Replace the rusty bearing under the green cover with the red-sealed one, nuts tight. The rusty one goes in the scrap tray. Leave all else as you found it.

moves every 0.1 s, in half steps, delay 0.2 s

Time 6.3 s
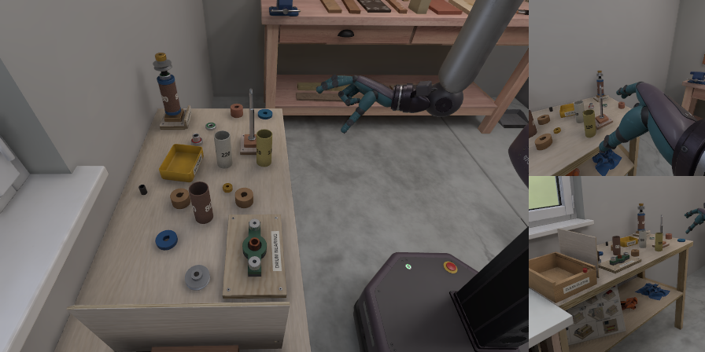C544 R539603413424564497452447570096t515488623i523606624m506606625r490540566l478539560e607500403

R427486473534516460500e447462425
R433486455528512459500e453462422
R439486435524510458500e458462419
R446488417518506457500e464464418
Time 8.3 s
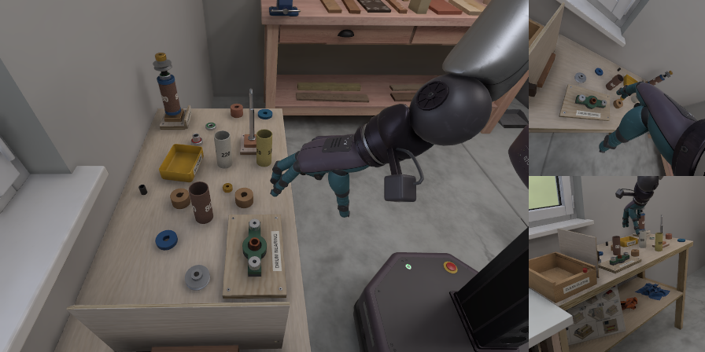C544 R520597329496600505406495534096t515488623i523606624m506606625r490540566l478539560e595478352

R511492457
R507494476
R504496489498498498500
hold
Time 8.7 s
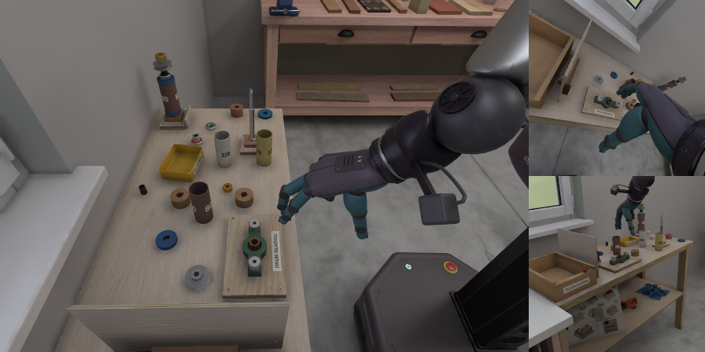C544 R522595318500600501404499527096t515488623i523606624m506606625r490540566l478539560e595477350

R502498502
hold
hold
hold
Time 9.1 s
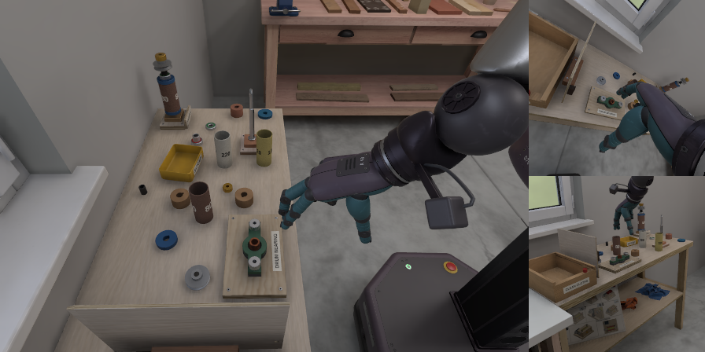C544 R523595317500600500404500526096t515488623i523606624m506606625r490540566l478539560e596477350

hold
R503498503
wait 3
R502498502
B503497500
B510488500
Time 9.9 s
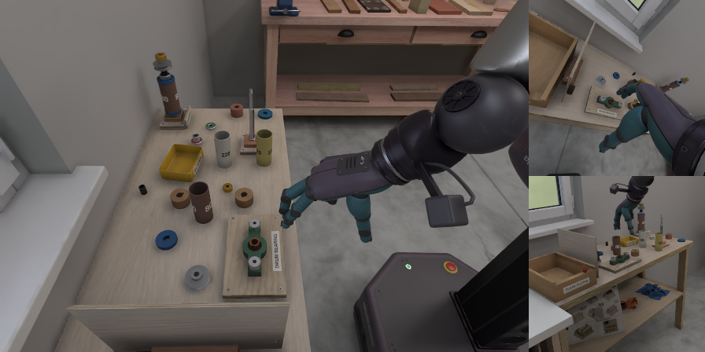C544 R523595318500600500404500526096t515488623i523606624m506606625r490540566l478539560e596477350

B520476500
B530464500
B537457500
B539454500
